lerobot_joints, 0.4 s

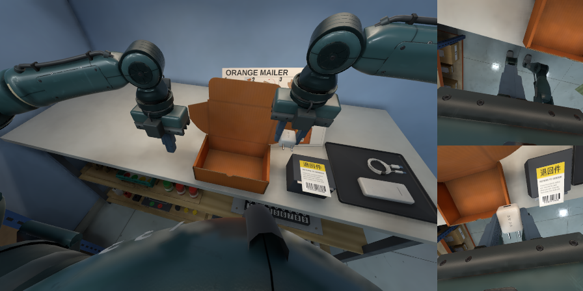R joints 106 32 -94 111 97 -89 80, 418 -88 229, 13 -1 -99, -3 -100 1, 35. L joints 88 55 -79 126 94 -98 70, 359 199 190, 0 0 -100, -1 -100 0, 0. Torso joints 432. Base. Camera 107 17 508, 66 14 -74, 21 -98 0
{"right_j1.pos": 106.2, "right_j2.pos": 32.0, "right_j3.pos": -93.7, "right_j4.pos": 111.2, "right_j5.pos": 97.1, "right_j6.pos": -88.8, "right_j7.pos": 80.3, "right_grip.pos": 32, "left_j1.pos": 88.1, "left_j2.pos": 55.3, "left_j3.pos": -79.2, "left_j4.pos": 126.0, "left_j5.pos": 94.4, "left_j6.pos": -98.1, "left_j7.pos": 70.5, "left_grip.pos": 0, "t1.pos": 431.6, "forward.pos": 0.0, "left.pos": 0.0, "turn_left.pos": 0.0}

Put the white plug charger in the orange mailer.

{"right_j1.pos": 106.5, "right_j2.pos": 29.5, "right_j3.pos": -93.0, "right_j4.pos": 110.6, "right_j5.pos": 97.8, "right_j6.pos": -89.2, "right_j7.pos": 81.8, "right_grip.pos": 23, "left_j1.pos": 88.1, "left_j2.pos": 55.3, "left_j3.pos": -79.2, "left_j4.pos": 126.0, "left_j5.pos": 94.4, "left_j6.pos": -98.1, "left_j7.pos": 70.5, "left_grip.pos": 0, "t1.pos": 431.6, "forward.pos": 0.0, "left.pos": 0.1, "turn_left.pos": 0.0}
